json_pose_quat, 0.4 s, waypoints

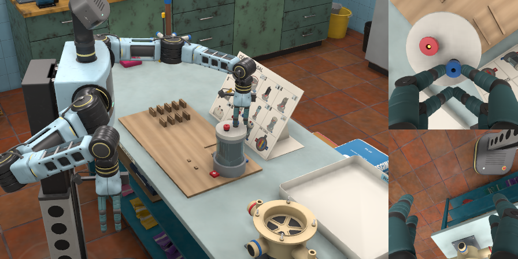R 132 -491 318, 0 0 -100, 0 100 0, 112, tips 19 -66 131, 19 66 131, -19 66 131, -19 -66 131. L 593 79 227, -1 -1 -100, 25 97 -1, 17, tips 19 17 130, 19 -17 130, -19 -5 127, -19 5 127. Base. Camera 248 -1570 1248, 8 84 -53, 100 -10 0
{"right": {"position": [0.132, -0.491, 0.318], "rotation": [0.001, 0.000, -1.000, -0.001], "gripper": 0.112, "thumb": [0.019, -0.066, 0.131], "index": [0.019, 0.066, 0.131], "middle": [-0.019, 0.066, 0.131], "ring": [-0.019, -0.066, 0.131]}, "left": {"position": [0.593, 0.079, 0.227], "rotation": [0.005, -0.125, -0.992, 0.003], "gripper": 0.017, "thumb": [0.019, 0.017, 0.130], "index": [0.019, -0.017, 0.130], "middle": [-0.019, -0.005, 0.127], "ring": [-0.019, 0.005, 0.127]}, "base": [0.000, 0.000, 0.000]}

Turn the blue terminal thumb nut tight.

{"right": {"rotation": [0.000, 0.000, -1.000, -0.001]}, "left": {"position": [0.582, 0.067, 0.227], "rotation": [0.004, -0.560, -0.828, 0.001], "gripper": 0.002, "thumb": [0.019, -0.001, 0.122], "index": [0.019, 0.011, 0.117], "middle": [-0.019, 0.012, 0.117], "ring": [-0.019, -0.012, 0.117]}}
